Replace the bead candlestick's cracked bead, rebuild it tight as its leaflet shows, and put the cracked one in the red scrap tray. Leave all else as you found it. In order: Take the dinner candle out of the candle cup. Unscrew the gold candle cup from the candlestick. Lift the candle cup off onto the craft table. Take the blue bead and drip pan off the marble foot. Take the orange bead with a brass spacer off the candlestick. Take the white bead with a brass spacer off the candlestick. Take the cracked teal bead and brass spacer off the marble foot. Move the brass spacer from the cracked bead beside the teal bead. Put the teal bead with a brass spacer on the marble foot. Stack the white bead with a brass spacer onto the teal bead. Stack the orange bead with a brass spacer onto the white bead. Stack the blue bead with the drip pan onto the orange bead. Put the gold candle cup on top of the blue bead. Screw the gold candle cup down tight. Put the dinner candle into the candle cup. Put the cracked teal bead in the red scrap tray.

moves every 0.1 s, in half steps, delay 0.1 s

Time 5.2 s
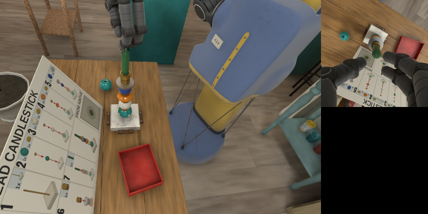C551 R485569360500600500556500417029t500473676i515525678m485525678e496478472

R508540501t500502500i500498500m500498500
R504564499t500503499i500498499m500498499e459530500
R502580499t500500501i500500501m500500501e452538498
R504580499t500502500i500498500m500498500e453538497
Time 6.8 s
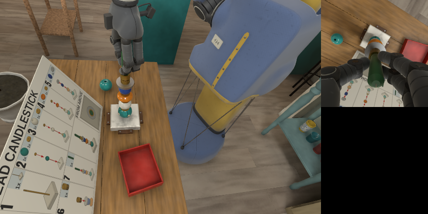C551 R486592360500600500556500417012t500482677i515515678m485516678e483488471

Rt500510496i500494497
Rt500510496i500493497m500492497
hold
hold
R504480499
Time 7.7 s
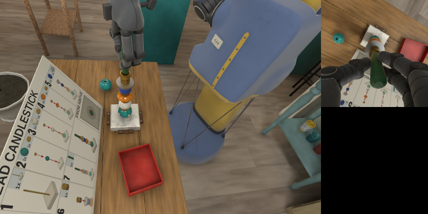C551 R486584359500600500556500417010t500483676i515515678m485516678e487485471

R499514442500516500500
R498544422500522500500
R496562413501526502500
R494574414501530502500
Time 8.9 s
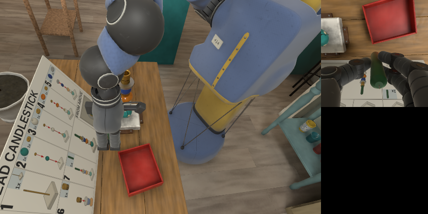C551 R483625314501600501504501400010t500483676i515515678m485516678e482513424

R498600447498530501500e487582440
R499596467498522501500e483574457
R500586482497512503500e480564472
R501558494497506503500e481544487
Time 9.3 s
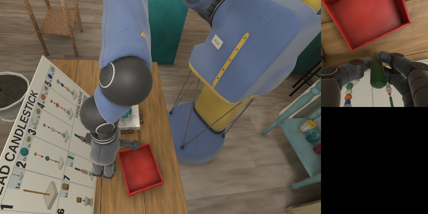C551 R482647304500600501485501401010t500483676i515515678m485516678e479531411

R502532499e489526493
R503510500
hold
hold
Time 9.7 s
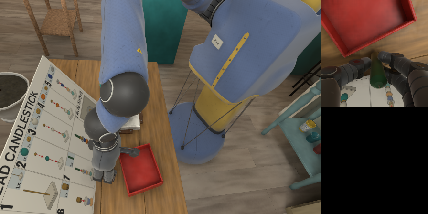C551 R482652304500600500484500401010t500483676i515515678m485516678e478533410

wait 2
Rt500507498i500495499m500493498
Rt500502499i500498499m500498499
Rt500499500i500501500m500501500
Rt500498500i500502500m500502500
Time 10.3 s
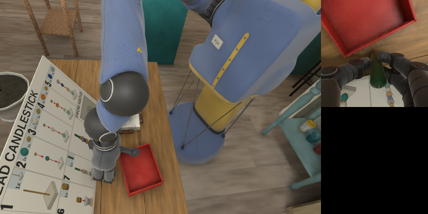C551 R482652304500600500484500401011t500483676i515516678m485516678e478533410

Rt500497500i500503500m500503500
R502496499t500496500i500504500m500504500
R502478499t500495500i500505500m500505500
R503452500500502500500
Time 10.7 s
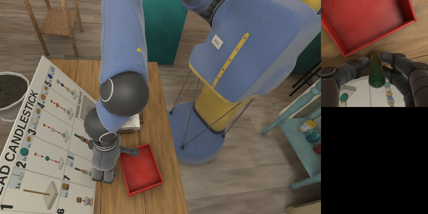C551 R482652304500600500484500401017t500479676i515519678m485519678e478533410

R503422500500510500500
R503402500500518500500t500496500i500504500m500504500e522458508
R503394500500522500500t500494500i500507500m500506500e526452507
R505392503500524500500i500506500e538440508
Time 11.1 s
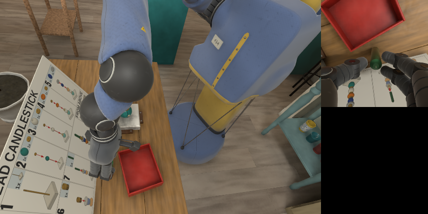C551 R482635304500600500476500403028t500474676i515524678m485525678e482523414

R511394514502524499500e541432515
R519396526502524499500e532438526
R527404542500524500500e523436541
R531416557500524500500e520434553
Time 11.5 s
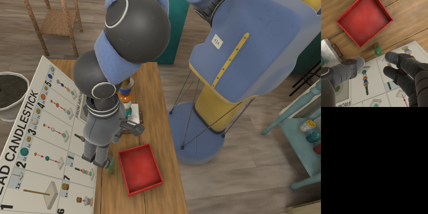C551 R484614308500600499459500409036t500470676i515529678m485529678e488509421

R531424570502526499500e508444563
R528432578502526499500e492460569
R520446587502524499500e482466576
R513454595502524499500e493454586
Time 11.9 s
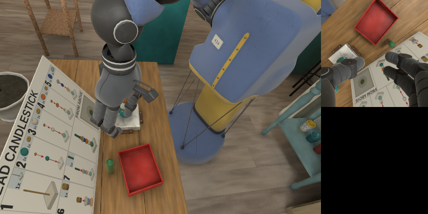C551 R490599322499600499443499418037t500470676i515529678m485529678e487498437

R506466601502524499500e489462591
R498476602502524499500e477480591
R490490604503524497500e464496592
R486498599503524497500e463504587
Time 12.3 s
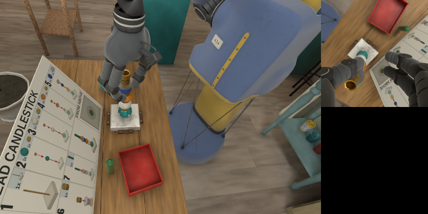C551 R490593341499600499431499427037t500470676i515529678m485529678e485492453

R488510580502520499500e466510569
R491520559502514499500t500504500i500496500m500496500
R498532533t500503499i500498499m500497499
R500538513503502500500t500502500i500497500m500497500
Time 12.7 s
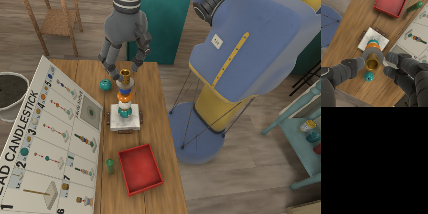C551 R487595359500600499421500438033t500472676i515527678m485527678e476494470

R503528500t500503499i500497499m500496499e480524491
Rt500509498i500493499m500493498
Rt500501500i500499500m500498500
Rt500505499i500497499m500496499
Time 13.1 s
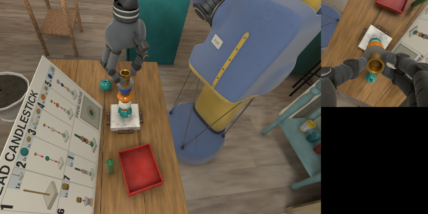C551 R487600360500600500421500439024t500476675i515522677m485523677e474497469

Rt500510497i500494498m500492498
Rt500512496i500492498m500490497
Rt500512496i500491498m500489497
Rt500512496
Rm500489497
hold
R502496499500494500500t500513496
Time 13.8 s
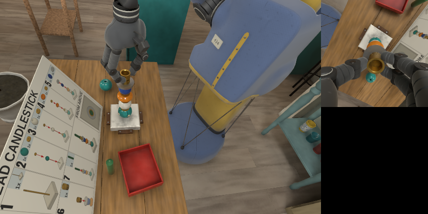C551 R487600360500600500421500439022t500477676i515521677m485521678e474497469

R500498500500460500500
R501498502500422500500e513486503
R501498502500400500500
R498498501498396501500e524476504
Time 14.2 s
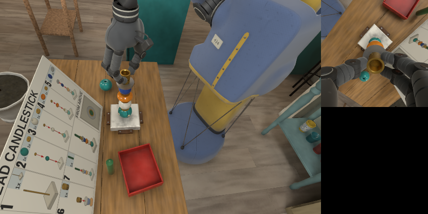C551 R487600360500600500448500415022t500477676i515521677m485521678e476494470

R498498501498396501500
R498496501498398501500e524476501
R497496500500398500500
R497498500500398500500e527478498
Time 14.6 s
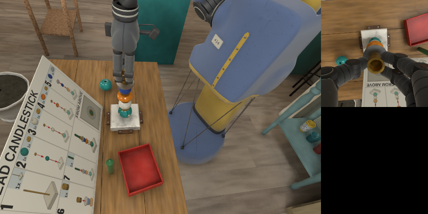C551 R486600360500600500511500401022t500477676i515521677m485521678e481490470

R499498498498398501500
R499496498498398501500e532476497
R499496498498398501500
R500496497498396501500e533474493
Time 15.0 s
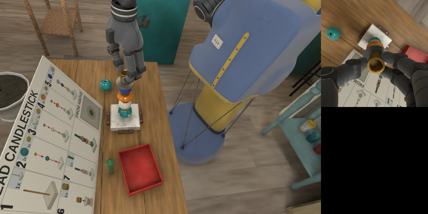C551 R486600360501600500575500434021t500478676i515522677m485522678e487485470

R500496497498398501500i500490497m500488496
R502496496500396503500
R502496496498394501500e538476490
R503496497498392501500
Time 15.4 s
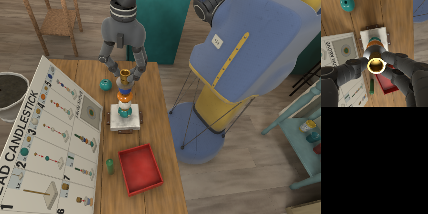C551 R485600360500600500600500502021t500478676i515522677m485522678e493480469

R503496497498392501500
R503496497498392501500e541476490
R503496497498394501500
R504496499498394501500
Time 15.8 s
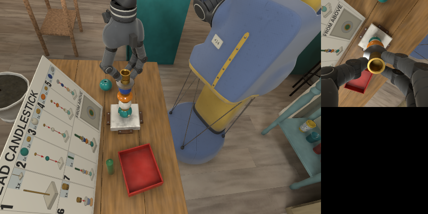C551 R486600359500600500562500578021t500478676i515521677m485522678e505473467

R504496499498392501500e544480487
R503496500498392501500
R504496502498392501500
R504496502498394501500e547482485
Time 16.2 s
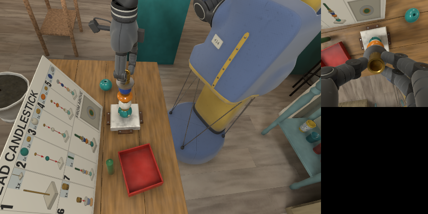C551 R486600359500600500490500600021t500478676i515521677m485522678e514469465

R504496502498392501500
R504494502498394501500
R503496500500398500500
R501496502500400500500e525492487
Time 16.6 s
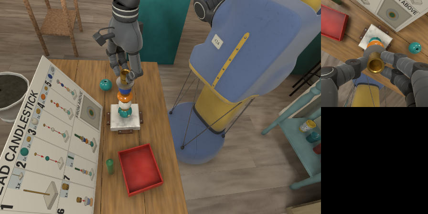C551 R487600359500600500430500571021t500477676i515521677m485521678e522466463

R503496503498402501500e509496495
R503496503498402501500e497500500
R501496502500426500500e494502499
R501496502500466500500
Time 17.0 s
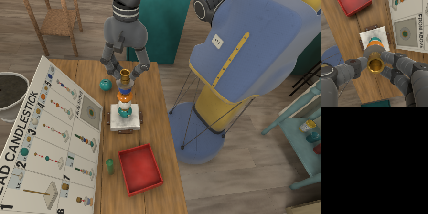C551 R487600360500600500400500508021t500477676i515520677m485521678e526464462

hold
R503496500501500502500
hold
R503498500500500500500
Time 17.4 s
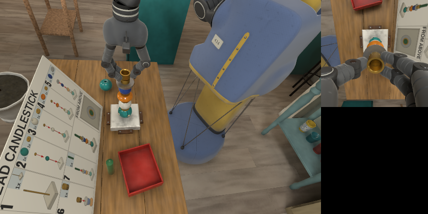C551 R487600360500600500400500492021t500477676i515520677m485521678e526465461

R503498500
hold
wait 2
R503498500500500500500
hold
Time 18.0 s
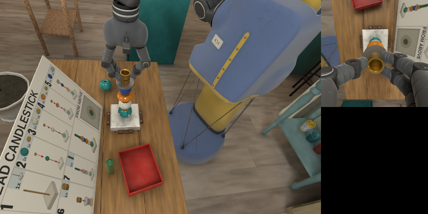C551 R487600360501600500400501491021t500477676i515520677m485521678e526465462

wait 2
R503496500t500509497i500495499m500493498e490504498
R502496499501508502500t500502500i500499500m500498500e474508506
R502496499501546502500t500499500i500501500m500501500e418530523
R502498499500584500500t500498500i500502500m500502500e393542531
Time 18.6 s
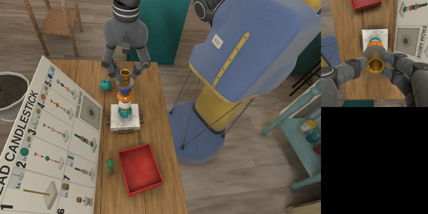C551 R487600360500600500400500496023t500476677i515521678m485522679e524465462

R499498498500604500500t500497499i500503499m500503499
R502498496500608500500
R505496493503608500500i500502500
R503498497502608499500m500502500
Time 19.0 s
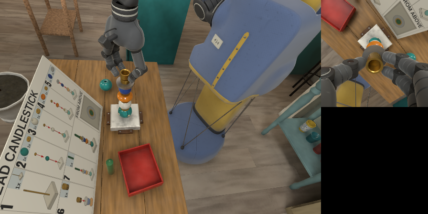C551 R486600359500600500430500572030t500473676i515524677m485525678e504474468

R502498499502608499500i500501500e456526503
R500500500500606500500i500502500
R502498499501606502500t500499500
R502498499503608500500t500499501i500501501e460528499
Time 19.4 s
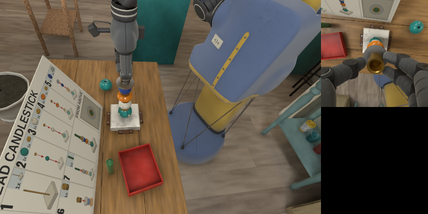C551 R486600359500600499501501600031t500473676i515526677m485526678e495479469

R502498499502608499500
R500498500500606500500e464528501
R501498502500606500500
R504498502503604500500
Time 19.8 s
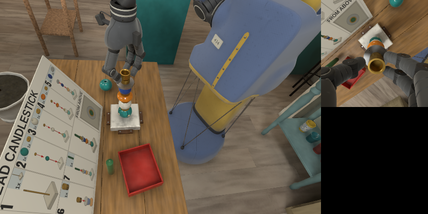C551 R485600359500600499563501577032t500472677i515526678m485527678e489483470

R503500500502602499500e468528495
R503500500502604499500
R503498503500602500500
R503498503501602502500e472526497
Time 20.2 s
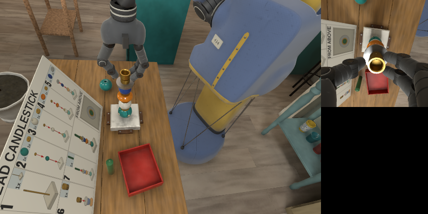C551 R485600360500600499600500505032t500472677i515526678m485527678e481490470

R504498502502602499500
R504498499502602499500e475524495
R503498500502602499500
R506498501502602499500e478524495
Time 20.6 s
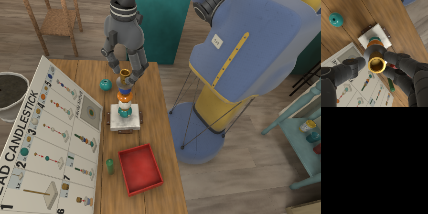C551 R485600360500600500577500436032t500472677i515526678m485527678e476495470

R506498501500604500500
R506498501501602502500e478524495
R506498501502602499500
R506498501502602499500e481524495
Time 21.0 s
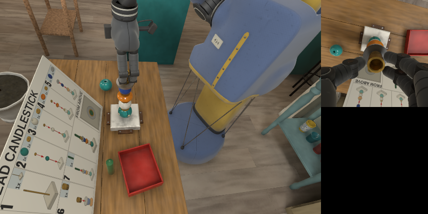C551 R486600360500600500523500403032t500472677i515526678m485527678e472499470

R504498499500602500500
R506498498500602500500t500505500i500495500m500496500e484522493
R504498499502602499500t500506500
R504498499502600499500t500506500i500495500m500495500e485520491
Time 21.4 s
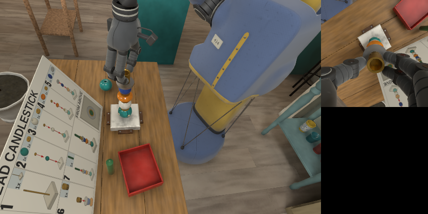C551 R486600360500600500443500418026t500475677i515523678m485524678e468504468

R504498499500568500500t500501499i500499499m500499500e495508497
R503498497501528502500t500506497i500496498m500498499e507492499
Rt500511496i500492497m500494498e513486500
R503498497500496500500t500516494i500489496m500491496e513484503
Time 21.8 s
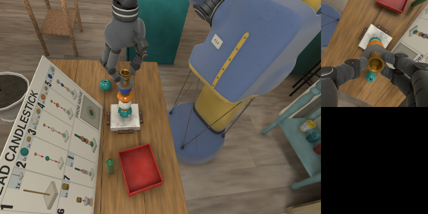C551 R486600360500600500421500439023t500476676i515522678m485522677e468504468

R502496499500466500500i500489497m500492497e514482507
R500496500498428501500
R500496500498404501500e515482506
R500496500500398500500
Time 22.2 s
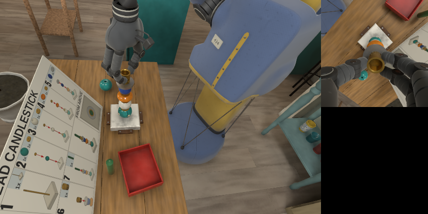C551 R486600360500600500453500412021t500477676i515522678m485520677e472499469

R500496500500396500500e519478505
R500496500498396501500
R502496499498396501500e522476505
R502496499500396500500
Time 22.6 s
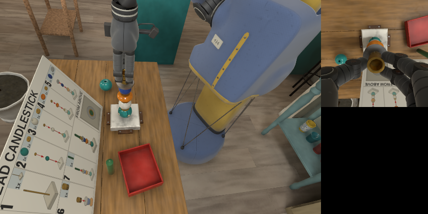C551 R486600360500600500526500403021t500478676i515522678m485521677e476495470

R502496499500398500500e523476499
R500496497498402501500e511488501
R502496499498408501500
R502496499498408501500
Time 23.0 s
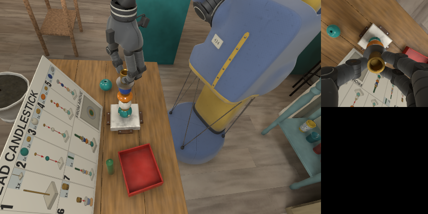C551 R486600360500600500577500437021t500478676i515522678m485521677e479491470

R502496499500402503500
R503496497500398503500e529476497
R503496497500398500500t500513496i500487496m500491498
R503494497500398500500e533474496
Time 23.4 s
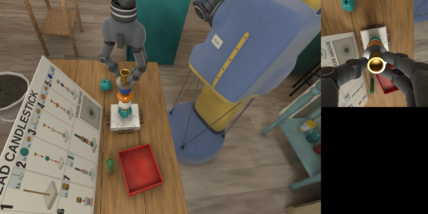C551 R486600359500600500599500511021t500478676i515522678m485521677e485486470

R502496499498394501500
R504496499498392501500
R504496499498394501500e535474495
R503496500498392501500
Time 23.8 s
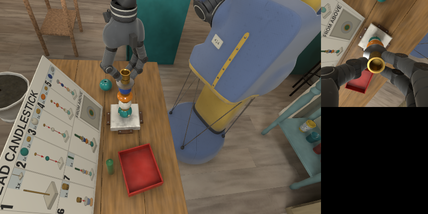C551 R486600359501600500571500570021t500478677i515522678m485521678e490483469

R503496500498392501500
R503496500498394501500e541476493
R503496500498394501500
R503496500498392501500
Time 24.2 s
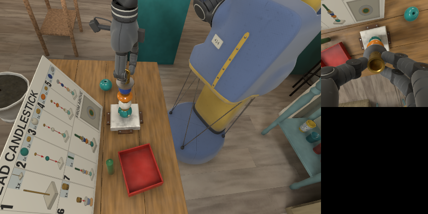C551 R486600359500600500493500600021t500478677i515522678m485521678e501475468

R503496500498392501500
R503496500498394501500e545476489
R503496500498392501500
R503494500498392501500t500513495i500489496m500492497
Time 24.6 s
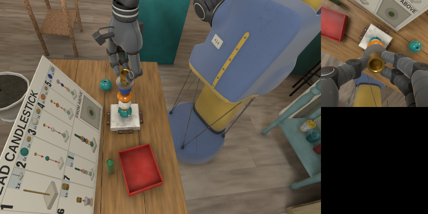C551 R487600359500600500424500566021t500478677i515522678m485521678e511470466

R501494502498394501500
R500496500500392500500e549482484
R502494499500412500500
R502494499498452501500
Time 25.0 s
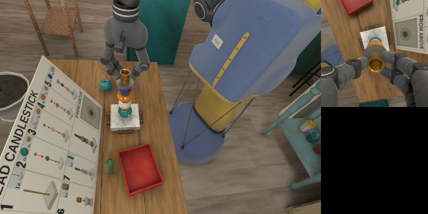C551 R487600360500600501400500499021t500477677i515522678m485520677e520466463

hold
hold
hold
R503494497500500500500t500508497i500494498m500496498e489504499
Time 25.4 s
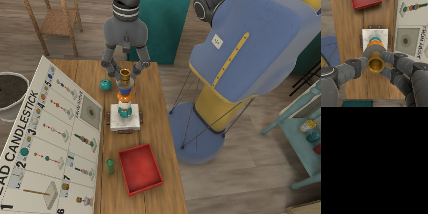C551 R487600360500600500400500492021t500477677i515522678m485520677e521466464

R503496497500508500500t500501500i500499500m500499500e471512506
R502496496500544500500t500498500i500501500m500501500e417534519
R502496496500584500500t500497500i500502500m500502500e394548522
R500498497500604500500t500497500i500504500m500503500
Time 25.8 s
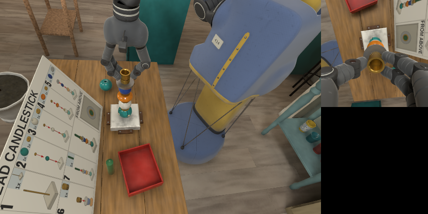C551 R487599360500600500401500512025t500475677i515523678m485523678e514469466

R503498497503608500500t500497500i500503500
R505496496503608500500
R505498496502608499500
R502500499500608500500m500501500e456530503
